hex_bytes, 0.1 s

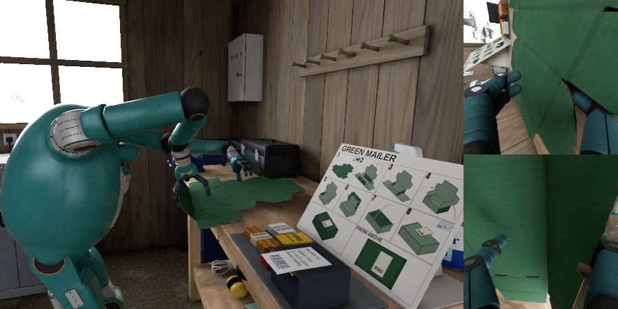R -151 358 1151, 21 96 18, -95 24 -19, 105, tips 0 -62 146, 12 60 147, -12 61 147. L 67 322 1307, 33 49 -80, -19 87 46, 58, tips 0 38 146, 12 -37 147, -12 -37 146. Base. Camera 375, 0 16 99, 100 -1 0

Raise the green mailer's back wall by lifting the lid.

8007EE8097EE8118022A58008008008008008008008008008008008008008008008A2800800800800800800800800800800800800
